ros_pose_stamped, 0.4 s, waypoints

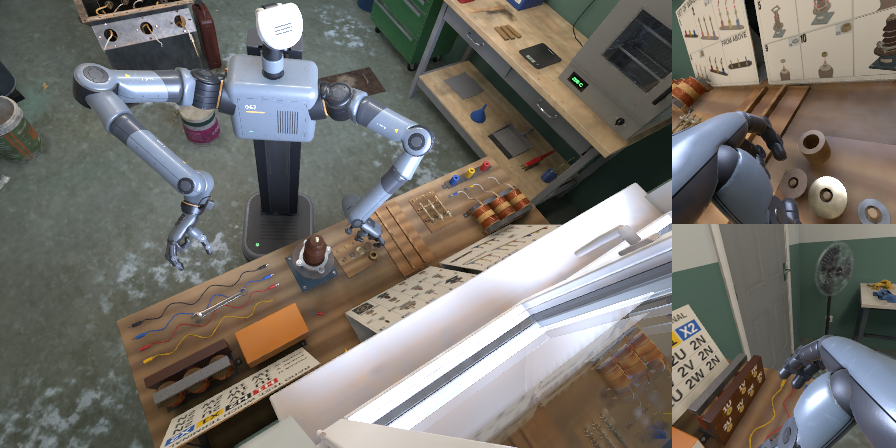R 578 -214 324, 55 34 -77, 52 -86 0, 72, tips 17 2 124, 28 91 125, 6 91 124, -13 40 66. L 389 386 36, 14 -2 -99, -19 -98 0, 25, tips 17 -18 107, 27 -75 109, 6 -44 75, -13 -41 66. Base. Camera 987 66 1344, -46 13 -88, 4 99 12
right_pose: {position: {x: 0.5784, y: -0.2136, z: 0.3241}, orientation: {x: -0.905, y: -0.252, z: -0.329, w: 0.094}}
right_gripper: {position: 0.0718}
right_thumb: {thumb_x: 0.0165, thumb_y: 0.0024, thumb_z: 0.1237}
right_index: {index_x: 0.0276, index_y: 0.0906, index_z: 0.1246}
right_middle: {middle_x: 0.0056, middle_y: 0.0907, middle_z: 0.1243}
right_ring: {ring_x: -0.0131, ring_y: 0.0403, ring_z: 0.0664}
left_pose: {position: {x: 0.3887, y: 0.3855, z: 0.0361}, orientation: {x: 0.993, y: -0.098, z: 0.070, w: 0.005}}
left_gripper: {position: 0.0249}
left_thumb: {thumb_x: 0.0173, thumb_y: -0.0177, thumb_z: 0.1074}
left_index: {index_x: 0.0265, index_y: -0.0748, index_z: 0.1089}
left_middle: {middle_x: 0.0056, middle_y: -0.0435, middle_z: 0.0749}
left_ring: {ring_x: -0.0131, ring_y: -0.0406, ring_z: 0.0663}
base: {forward: 0.0000, left: 0.0000, turn_left: 0.000}

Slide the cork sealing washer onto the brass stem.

right_pose: {position: {x: 0.5779, y: -0.2138, z: 0.3243}, orientation: {x: -0.905, y: -0.252, z: -0.330, w: 0.094}}
right_gripper: {position: 0.0709}
right_thumb: {thumb_x: 0.0166, thumb_y: 0.0027, thumb_z: 0.1237}
right_index: {index_x: 0.0272, index_y: 0.0905, index_z: 0.1245}
right_middle: {middle_x: 0.0056, middle_y: 0.0909, middle_z: 0.1244}
right_ring: {ring_x: -0.0133, ring_y: 0.0402, ring_z: 0.0665}
left_pose: {position: {x: 0.3896, y: 0.3917, z: 0.0135}, orientation: {x: 0.993, y: -0.097, z: 0.069, w: 0.011}}
left_gripper: {position: 0.0251}
left_thumb: {thumb_x: 0.0174, thumb_y: -0.0175, thumb_z: 0.1074}
left_index: {index_x: 0.0270, index_y: -0.0742, index_z: 0.1088}
left_middle: {middle_x: 0.0056, middle_y: -0.0437, middle_z: 0.0744}
left_ring: {ring_x: -0.0133, ring_y: -0.0407, ring_z: 0.0659}
base: {forward: 0.0001, left: 0.0000, turn_left: 0.000}
